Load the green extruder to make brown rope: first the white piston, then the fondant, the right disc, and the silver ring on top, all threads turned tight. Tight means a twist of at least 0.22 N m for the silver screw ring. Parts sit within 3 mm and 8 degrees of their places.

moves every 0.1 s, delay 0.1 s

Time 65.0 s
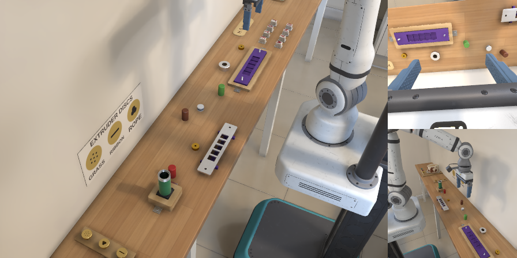C547 R551699560501600500458500409110e604606491

hold
B504500502
B514500507
B526500514
B533501521
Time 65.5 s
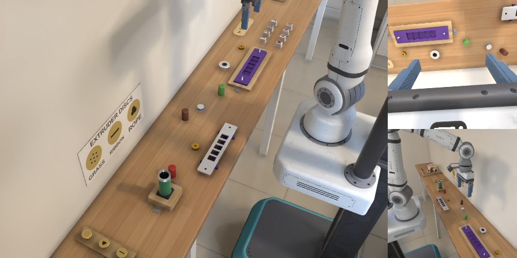C547 R548698561500600500458500409110e602606492

B535501525
B529501524
B518501518
hold
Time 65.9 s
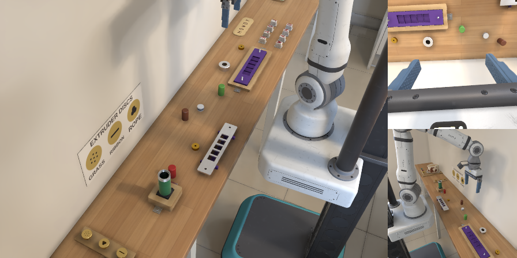C547 R532699563501600500463500407110e589606497

hold
hold
hold
hold
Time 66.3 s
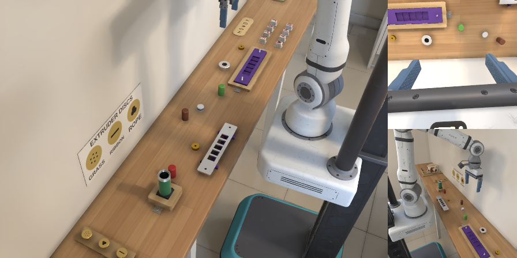C547 R531698563501600500463500407110e588606497

hold
hold
hold
hold
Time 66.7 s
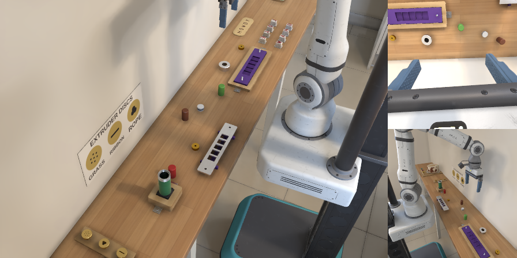C547 R531699563501600500463500407110e588606497

R497508496500500500460 B500500500
R494517491500500500460
R489530485500500500460
R486539481500500500460
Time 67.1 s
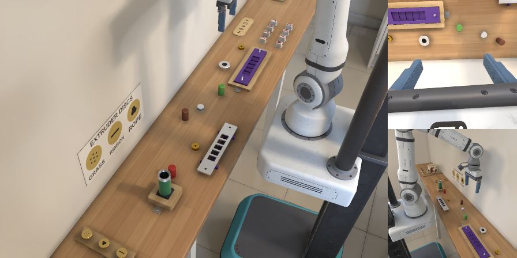C547 R529703561501600500463500407099e587606498

R484545478500500501460
R483546477500500501461
R483546477
R482547477
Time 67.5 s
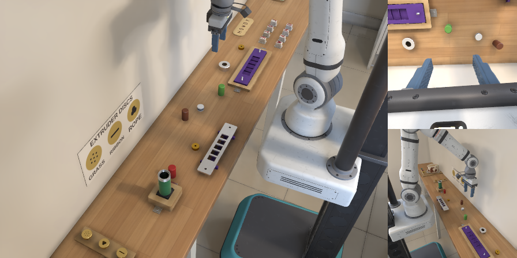C547 R523722552500600500463500407063e581607502

R482547477
R483547477
R484546477
R484547477
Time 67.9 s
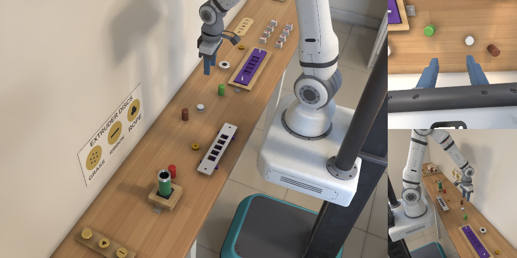C547 R516741542500600500463500407046e569611507

R485547479
R487544482
R491535488
R495524493
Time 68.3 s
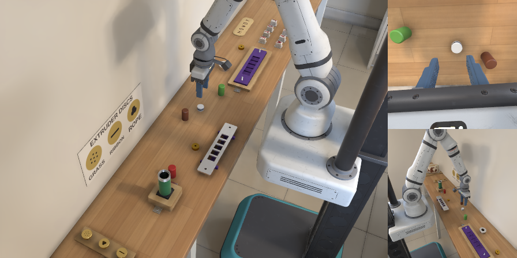C547 R511760534500600500464500407046e552618512

R498512497
hold
hold
hold
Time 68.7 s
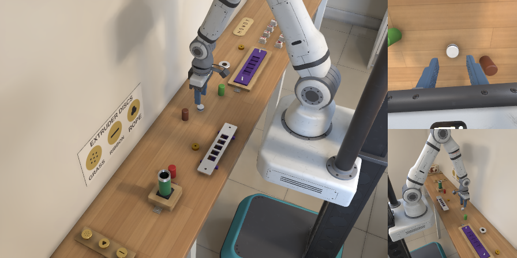C547 R510764532500600500464500407046e547622514

hold
R501506500500500500490
R501512499
R501518499
R500520500
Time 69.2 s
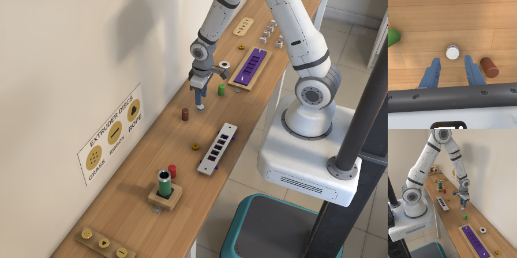C547 R510767532500600500464500407036e545623515

R501517500
R500511500
R500507500
R500505500
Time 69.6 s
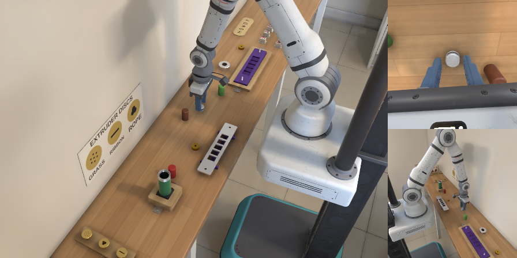C547 R510773532500600500464500407036e540627517

R500503500
hold
hold
R500500500500501500485
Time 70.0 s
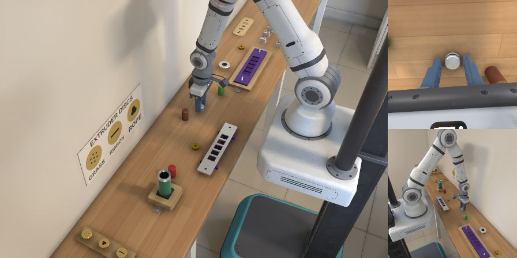C547 R510775532500600500464500407036e539628518

hold
hold
hold
hold
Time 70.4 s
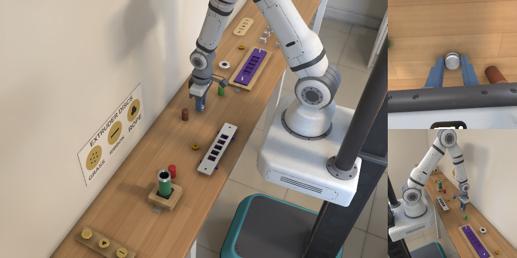C547 R510775532500600500463500407025e539628518

hold
hold
R501500500500500500496
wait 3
R500489499
R499477497
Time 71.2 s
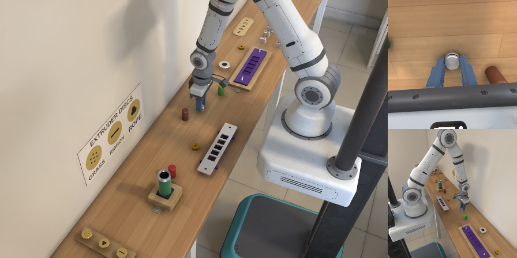C547 R510775532500600500463500407024e539628518

R497466488
R494462476
R489465462
R486471453
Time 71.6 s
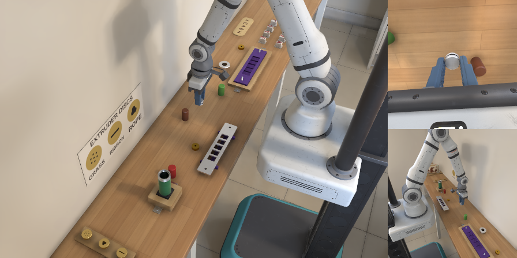C547 R509761526500600501463500407024e547621511

R485479447499499499500
R484483445
R484485444499500500500
R484486443
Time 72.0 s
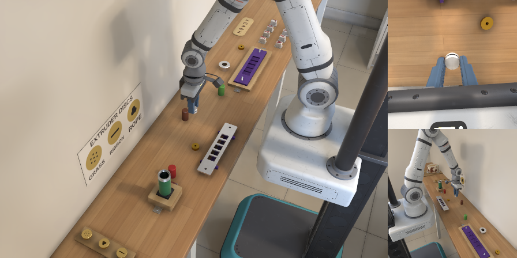C547 R504753507501600501463501407024e552616497

R484486443
R484486444
R484486444
R484486444
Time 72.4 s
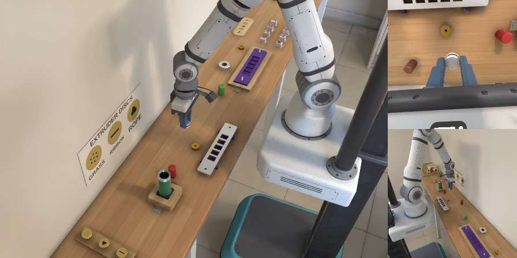C547 R497746481500600501463501407024e554614487

R484486444
R484486444
R484486444
R484486444
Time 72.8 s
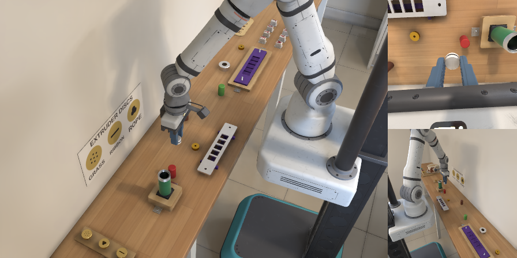C547 R490741458500600501463501407024e554615478

R485488445
R486490449
R489497461
R492503474499500500500
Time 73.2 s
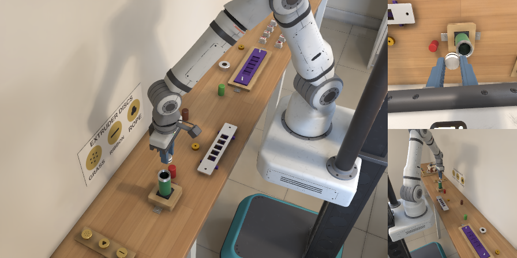C547 R485736437500600501463501407024e551618469

R496504488
hold
hold
hold
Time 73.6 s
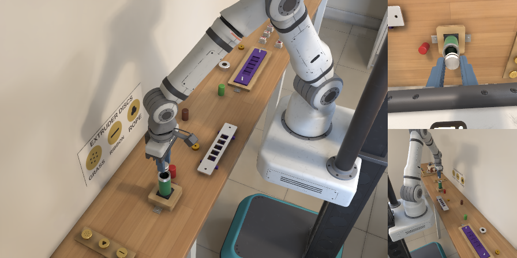C547 R483737432500600500463500407024e548620465

R499507502
R499514503
R499518503
R500517501
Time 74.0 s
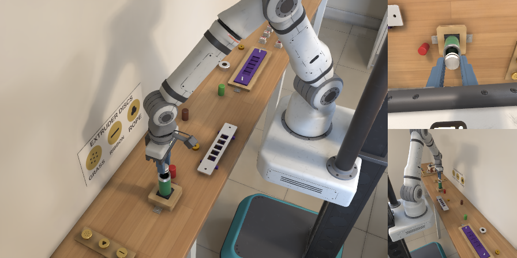C547 R483740433500600500463500407024e547621465

R500514500
R500511500
R500508500
R500507500
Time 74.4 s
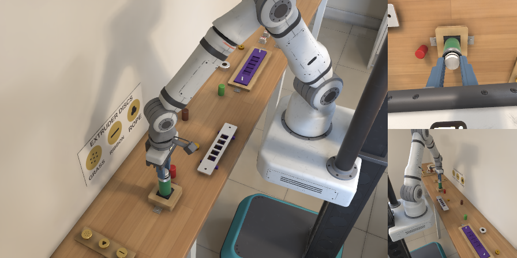C547 R483746433500600500463500407024e544623464

R500504500
hold
hold
R500501500500500500511
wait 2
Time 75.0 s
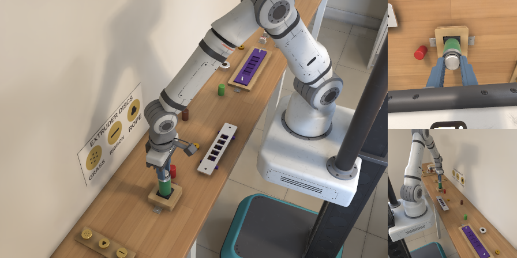C547 R483748433500600500463500407024e543624463

hold
hold
hold
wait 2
R501491501
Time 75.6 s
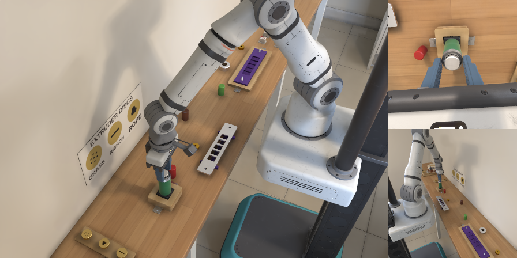C547 R483748433500600500463500407035e543624463

R501483504
R503480515
R504484527500500500510
R507493540
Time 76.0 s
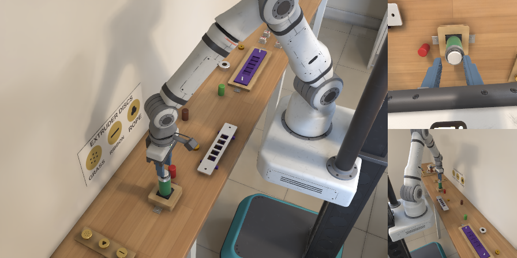C547 R483743435500600500463500407035e546622466

R508502549
R509507554
R509508554
R509507554
